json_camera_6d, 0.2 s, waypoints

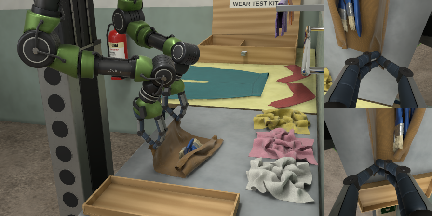R -22 109 1231, 19 94 29, 93 -7 -37, 0, tips 0 -6 145, 12 4 146, -12 4 147. L 56 30 1444, 18 94 29, -93 7 37, 0, tips 0 7 145, 12 -5 147, -12 -4 147. Base. Camera 1405, -5 -94 -34
{"right": {"position": [-0.022, 0.109, 1.231], "rotation": [0.328, -0.336, 0.883, 0.926, -0.071, -0.371], "gripper": 0.000, "thumb": [0.000, -0.006, 0.145], "index": [0.012, 0.004, 0.146], "middle": [-0.012, 0.004, 0.147]}, "left": {"position": [0.056, 0.030, 1.444], "rotation": [-0.328, 0.334, -0.884, -0.926, 0.068, 0.370], "gripper": 0.000, "thumb": [0.000, 0.007, 0.145], "index": [0.012, -0.005, 0.147], "middle": [-0.012, -0.004, 0.147]}, "base": [0.000, 0.000, 0.000]}

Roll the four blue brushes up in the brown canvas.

{"right": {"position": [-0.042, 0.131, 1.246], "rotation": [0.328, -0.335, 0.883, 0.933, -0.029, -0.358], "gripper": 0.000, "thumb": [0.000, 0.016, 0.132], "index": [0.012, -0.014, 0.137], "middle": [-0.012, -0.014, 0.137]}, "left": {"position": [0.038, 0.052, 1.459], "rotation": [-0.328, 0.334, -0.884, -0.937, 0.007, 0.351], "gripper": 0.000, "thumb": [0.000, -0.015, 0.132], "index": [0.012, 0.013, 0.138], "middle": [-0.012, 0.013, 0.138]}, "base": [0.000, 0.000, 0.000]}
